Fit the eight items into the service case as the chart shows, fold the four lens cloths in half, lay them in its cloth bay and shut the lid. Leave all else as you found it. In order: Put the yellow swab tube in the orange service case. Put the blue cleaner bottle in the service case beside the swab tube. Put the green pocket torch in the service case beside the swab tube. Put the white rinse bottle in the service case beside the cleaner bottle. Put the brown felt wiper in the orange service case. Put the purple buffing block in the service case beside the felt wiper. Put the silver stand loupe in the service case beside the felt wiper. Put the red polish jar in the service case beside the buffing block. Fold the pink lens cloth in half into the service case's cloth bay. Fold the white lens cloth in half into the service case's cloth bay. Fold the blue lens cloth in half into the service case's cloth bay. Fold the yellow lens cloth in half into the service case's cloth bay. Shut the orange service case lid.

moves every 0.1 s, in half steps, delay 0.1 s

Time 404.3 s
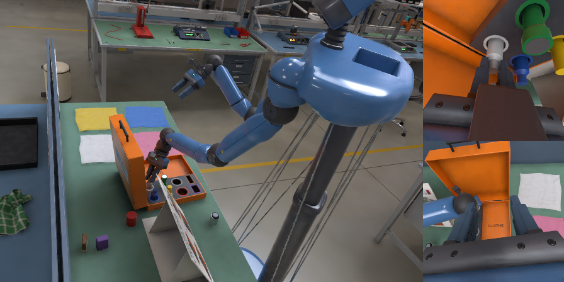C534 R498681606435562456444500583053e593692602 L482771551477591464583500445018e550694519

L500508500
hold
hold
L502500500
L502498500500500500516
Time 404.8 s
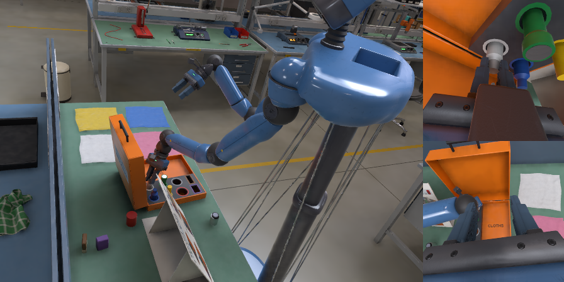C534 R498681606435561456444500583053e593692602 L482773551476591465583500445018e549693519

L500496500
hold
hold
hold
hold
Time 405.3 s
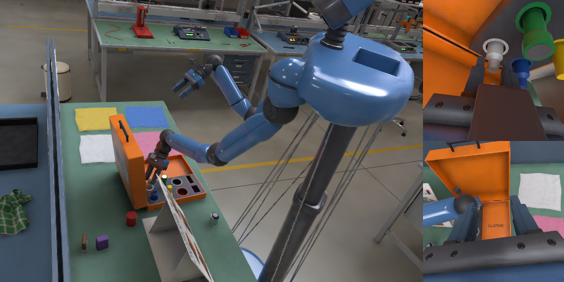C534 R498681606435561456444500583053e593692602 L482773551476590465583500445034e550694519

hold
hold
L502490502
L504478504
L506458501504498500500
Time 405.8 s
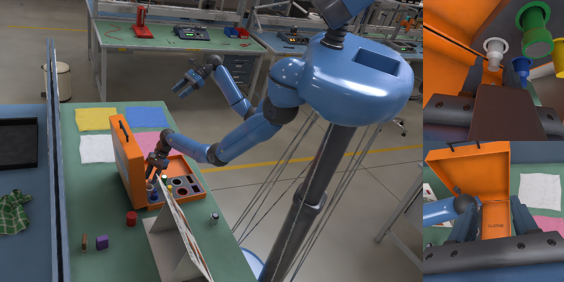C534 R498681606435562456444500583053e593692602 L482771551476591465583500445034e550694519

L510444499506492499504
L515440489512484501500
L516444479518478502507
L518448472522474502500
L518450472522474502507
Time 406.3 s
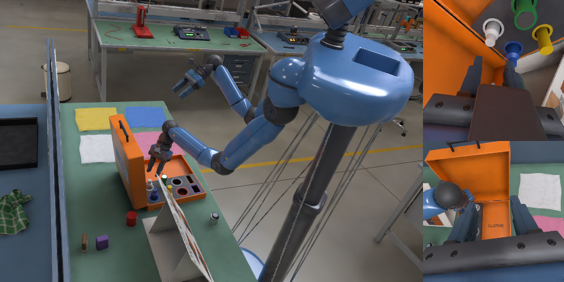C534 R498681606435561456444500583053e593692602 L485757549479594473590507457041e556698512

L518452472522474502500
L518452472522474502504
L518452472520474504500
L519452470520474504503
L519452468520472504500
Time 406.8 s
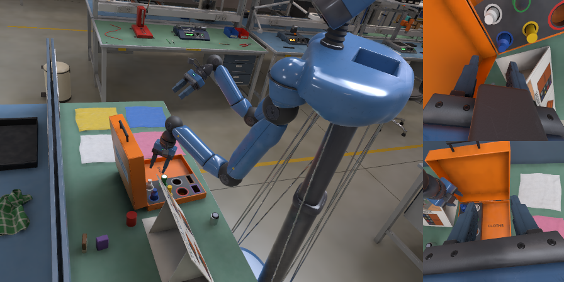C534 R498681606435561456444500583053e593692602 L490743541481598489597517482050e563703502

L517452466520472504503
L517454464518474504500
L515456465518474504503
L513456463519472506500
L510456459517470507504
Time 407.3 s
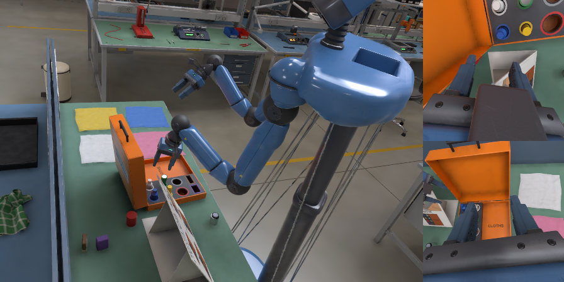C534 R498681606435561456444500583053e593692602 L495730532478597503597522512056e570705494

L506458457515470507500
L500460454515470507504
L494464452514470505500
L488468451512470505504
L480476450510468505500
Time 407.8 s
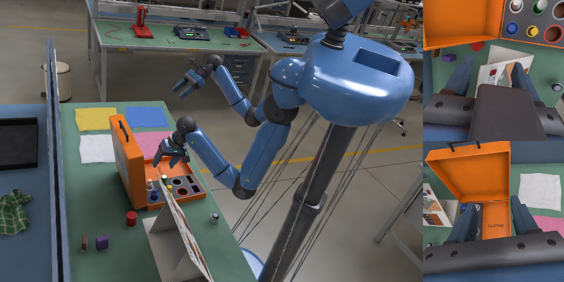C534 R498681606435561456444500583053e593692602 L495719519470595509588524542068e575706490

L469482448508468503503
L459488447508468503500
L451496448508466503500
L445508449508466501500
L439518449508468501500
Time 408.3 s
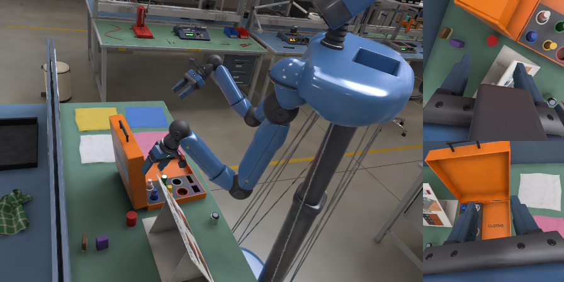C534 R498681606435561456444500583053e593692602 L484716505464593508569521569071e572706489

L437530449506468501500
L437538451506468501500
L440546455506468501500
L444552457506470501500
L446556459506470501500
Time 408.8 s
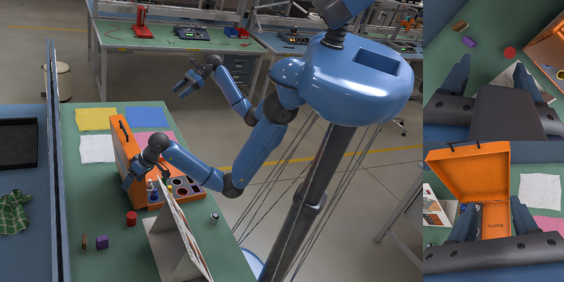C534 R498681606435561456444500583053e593692602 L467726491462593503545515588071e563704488

L448560458506470501500
L448562460504472502500
L450564462504472502500
L451564464506472501500
L451564464506472501500
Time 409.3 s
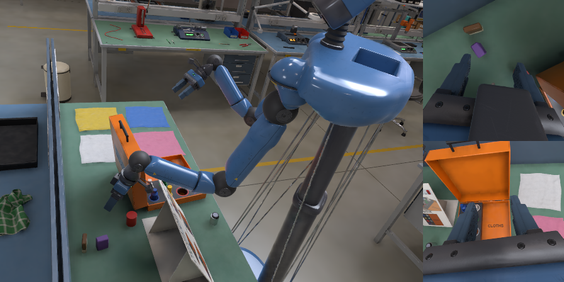C534 R498681606435561456444500583053e593692602 L453743480462592498518510598071e555702486

L451564464506474501500
L451564464506474501500
L451564464506472499500
L451564466506472499500
L455558470506476501500
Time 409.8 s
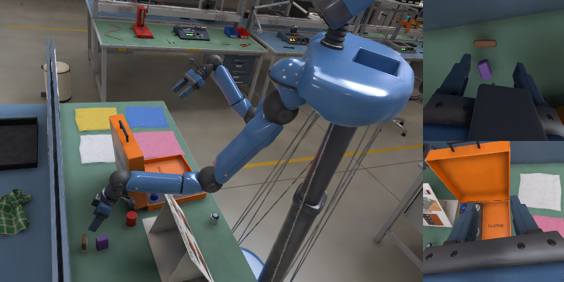C534 R498681606435561456444500583053e593692602 L439761470463593494492504600071e541696483

L462548473504480502500
L472534482502486502500
L485518491502492502500
L496508496502496500500
hold
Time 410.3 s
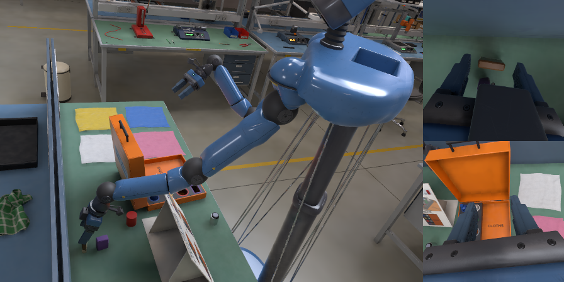C534 R497681606435562456444500583053e593692602 L431771464464593492477500597071e526686479

hold
L500498500
hold
L500502500498500502500
L500506500498500504500
L500514500499500506500
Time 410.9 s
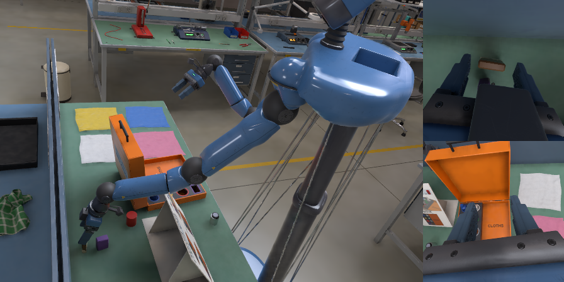C534 R498681606435562456444500583053e593692602 L431771464463593491477500597071e526686479

L502520500499500508500
L502524500499500510500
L500528500497500510500
L500526498497498510500
L500522498499500508500
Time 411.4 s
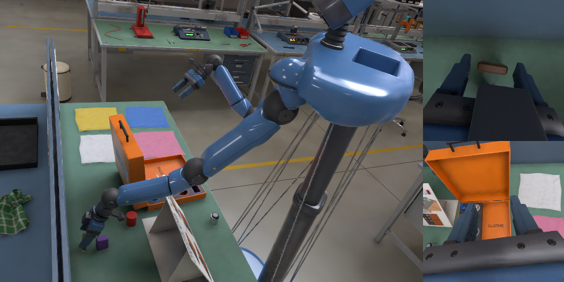C534 R498681606435561456444500583053e593692602 L431777464456589490477500597071e527686479

L500516500499500506500
L500508500
L500502500500500502500
hold
hold
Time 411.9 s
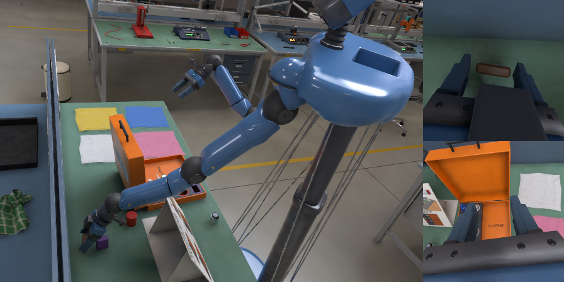C534 R498681606435561456444500583053e593692602 L431781464452587489477500597071e525685479

L500500500500500500495
hold
hold
hold
hold
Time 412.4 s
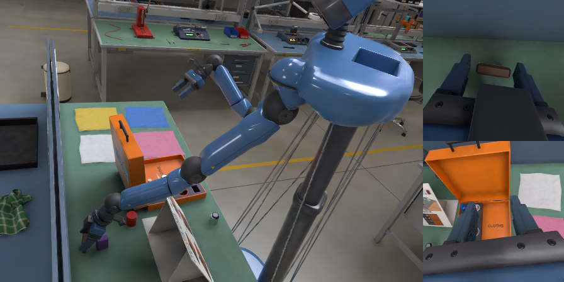C534 R498681606435562456444500583053e593692602 L431781464451587489477500597067e525685479

L502498500500500500495
hold
L500500500500500500495
hold
L500498500500500500495
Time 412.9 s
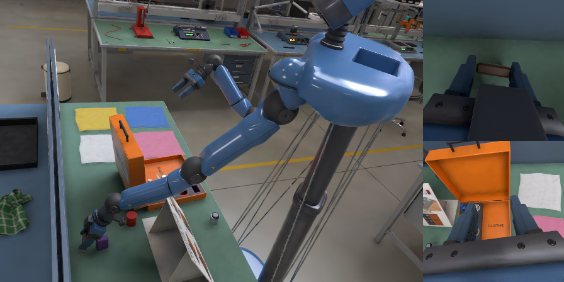C534 R498681606435561456444500583053e593692602 L431781464451587489477500597056e525685479

hold
L500500500500500500495
hold
L500500500500500500495
L500500500500500500504
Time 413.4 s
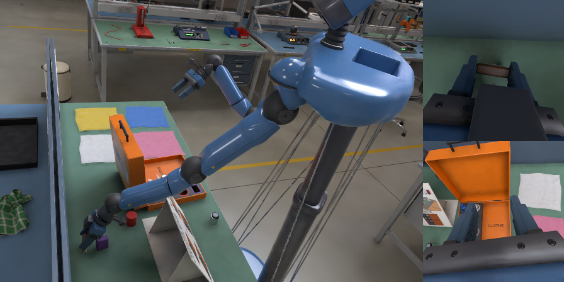C534 R498681606435561456444500583053e593692602 L431781464452587489477500597051e525685479

hold
hold
L502490500
L500476502
L501458508
L503440516502498498500
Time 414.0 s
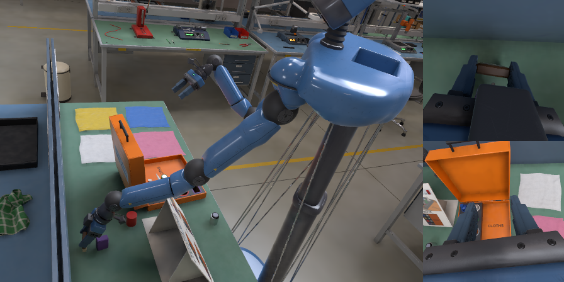C534 R497681606435562456444500583053e593692602 L431778465452587489477500597051e528688480

L510426521502498496500
L512418527502498496500
L523420530
L533422531502498498500
L541426535
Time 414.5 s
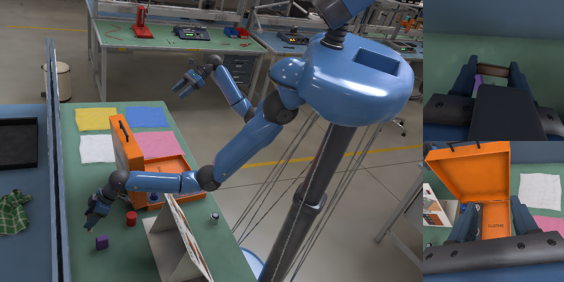C534 R498681606435561456444500583053e593692602 L435757471454588489475499597051e540696483

L545428534502498500500
L549432534500498502500
L551436534500498502500
L555438533
L557440535500498502500
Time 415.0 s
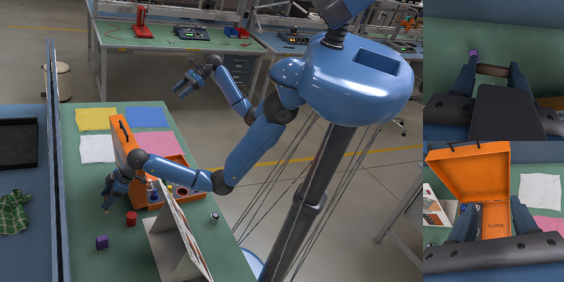C534 R498681606435561456444500583053e593692602 L449738481454588489473498596051e553701487

L559442535
L559442535498498500500
L559444535498496500500
L561446535
L563448537498496502500
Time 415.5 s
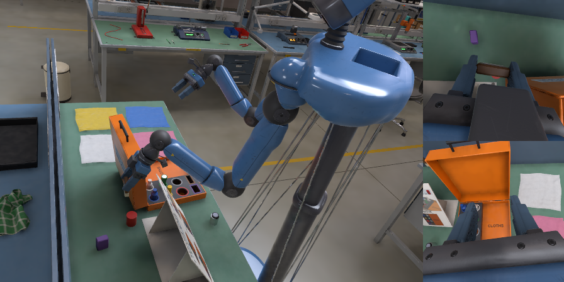C534 R498681606435561456444500583053e593692602 L465722490453587487471498596051e564704489

L564450539
L566456542498496500500
L566462546498496500500
L565474555498496500500
L562486561498496500500
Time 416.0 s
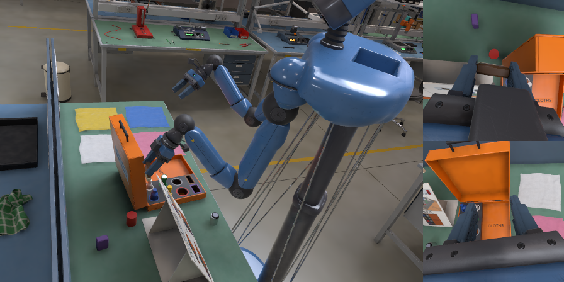C534 R498681606435561456444500583053e593692602 L484709502452586484468500595051e572706490

L558502565500496500500
L554516570500496500500
L550530570500496500500
L546540568500496500500
L542546567
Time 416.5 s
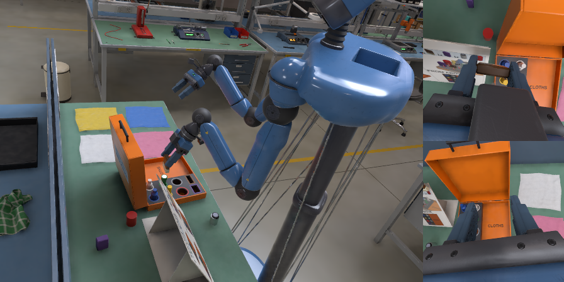C534 R498681606435562456444500583053e593692602 L499713520452586481464500593051e579706490

L538550565500498500500
L536554565502496500500
L536556563
L536556563502498498500
L534558561502496498500
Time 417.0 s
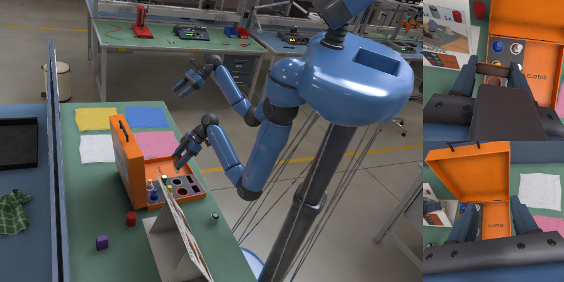C534 R498681606435562456444500583053e593692602 L510727538452586480461500592051e581706489

L533558561
L534558561502498498500
L532558561502498498500
L531560559500496500500
L532558561502496500500
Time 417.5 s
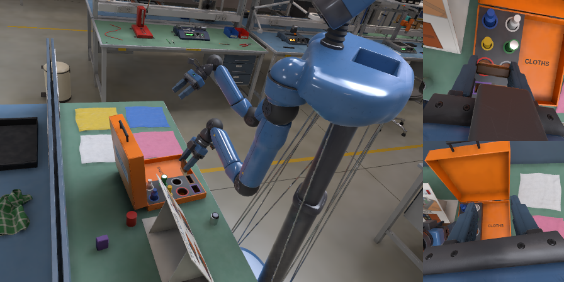C534 R498681606435562456444500583053e593692602 L519744555454586479458500591051e579706495

L532558561502498498500
L531558559502498498500
L531558557
L526556550502498498500
L521550538
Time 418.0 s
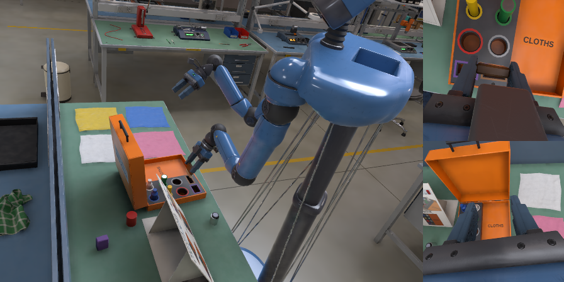C534 R498681606435562456444500583053e593692602 L527760571455586478456500590051e577704507

L512538521
L505526506
L500512500
L500502498
hold
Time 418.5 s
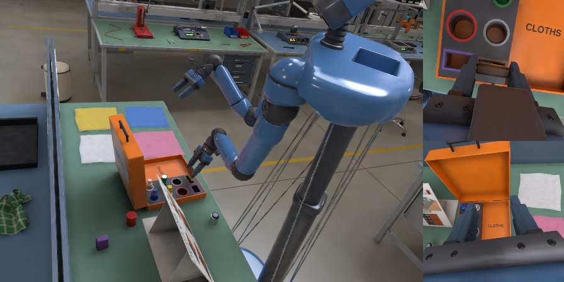C534 R498681606435561456444500583053e593692602 L529768575456587478455500589051e576702512

hold
L500502500
L498506500
L498512500
L498516500
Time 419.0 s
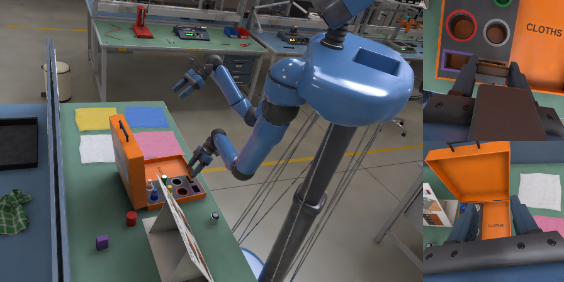C534 R498681606435561456444500583053e593692602 L529769575456587478455500589051e576702512

L500518500
L500520502
L500522500
L500520500
L500518500
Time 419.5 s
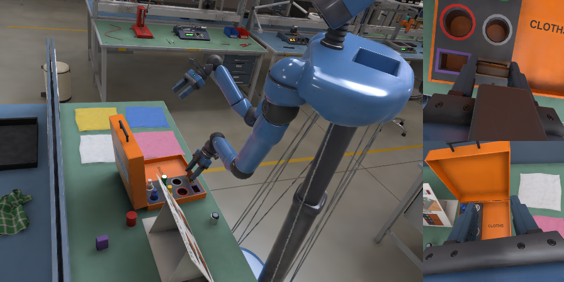C534 R498681606435561456444500583053e593692602 L529775575456587478455500589051e575702514

L500518500
L500514500
L502508500
hold
hold
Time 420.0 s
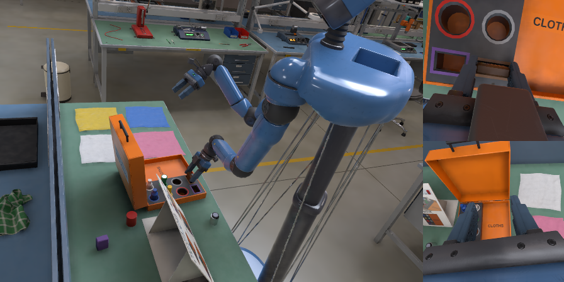C534 R498681606435561456444500583053e593692602 L529778575455587478455500589051e575701516

hold
L500500500
L500498500500500500515
hold
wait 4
L500498500
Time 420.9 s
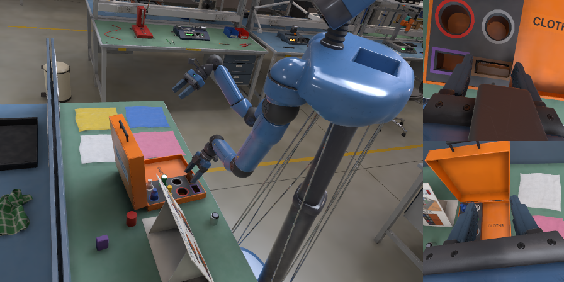C534 R498681606435561456444500583053e593692602 L529778575455587478455500589066e575701516

hold
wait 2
L502490500
L504478500
L508458499
L505444493500500500497
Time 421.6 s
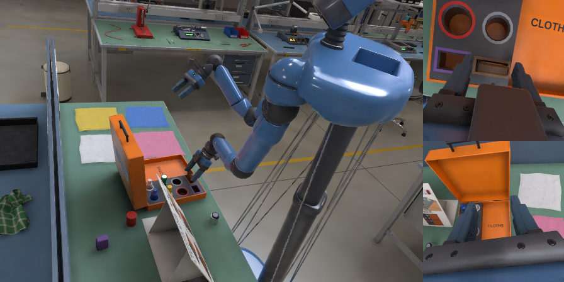C534 R498681606435561456444500583053e593692602 L529775575455587478455500589066e575702515

L492438475
L476438454500502500500
L469440441500502498500
L464442437500502498497
L464444437
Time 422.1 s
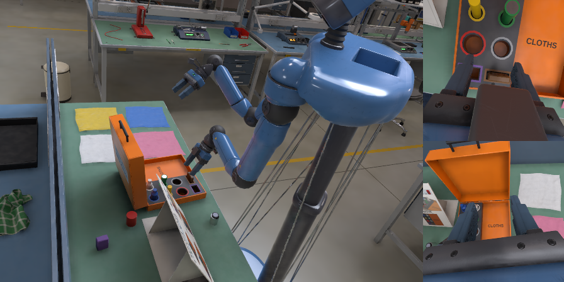C534 R498681606435561456444500583053e593692602 L525758565456588479456500590060e577705504

L464446437
L464446437498502500500
L464446435498502500496
L466448435500502498500
L466448435
